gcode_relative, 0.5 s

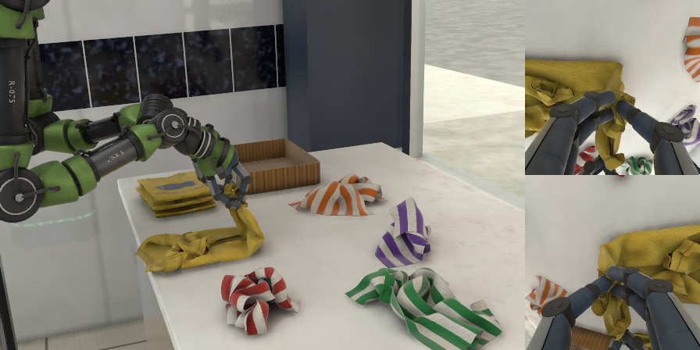R 475 -103 134, 34 10 -94, -94 7 -33, 0, tips 0 -9 145, 12 3 146, -12 4 146. L 474 18 134, 33 -10 -94, 94 7 33, 0, tips 0 12 147, 12 -5 147, -12 -4 147. Base. Camera 137 -1485 644, 27 91 -30, 95 -30 -5

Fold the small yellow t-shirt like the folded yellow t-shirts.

T1 G91 G1 X-39.0 Y-0.9 Z-4.7 A0.2 B-3.9 C-0.6 S0.0
T2 G91 G1 X-39.0 Y-2.2 Z-5.6 A-0.1 B-4.4 C0.4 S0.0
